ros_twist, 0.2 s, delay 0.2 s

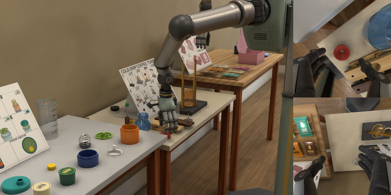R 516 -373 331, 0 0 -100, 0 100 0, 86, tips 0 -53 145, 23 51 147, 0 51 147, -23 51 147. L 401 371 59, -1 0 -100, 78 -63 -1, 84, tips 0 52 145, 23 -50 147, 0 -50 147, -23 -50 147. Base. Camera -408 1949 732, 48 -83 -29, -87 -50 -1

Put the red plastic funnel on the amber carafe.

right_twist: {linear: {x: 0.000, y: 0.000, z: 0.000}, angular: {x: 0.00, y: 0.00, z: 0.00}}
right_gripper: {position: 0.087}
right_thumb: {thumb_x: 0.000, thumb_y: 0.000, thumb_z: 0.000}
right_index: {index_x: 0.000, index_y: 0.000, index_z: 0.000}
right_middle: {middle_x: 0.000, middle_y: 0.000, middle_z: 0.000}
right_ring: {ring_x: 0.000, ring_y: 0.000, ring_z: 0.000}
left_twist: {linear: {x: 0.002, y: 0.005, z: -0.093}, angular: {x: 0.04, y: 0.02, z: 0.00}}
left_gripper: {position: 0.066}
left_thumb: {thumb_x: 0.000, thumb_y: -0.036, thumb_z: 0.000}
left_index: {index_x: 0.000, index_y: 0.035, index_z: 0.000}
left_middle: {middle_x: 0.000, middle_y: 0.034, middle_z: 0.000}
left_ring: {ring_x: 0.000, ring_y: 0.035, ring_z: 0.000}
cmd_vel: {linear: {x: 0.000, y: 0.000}, angular: {z: 0.00}}
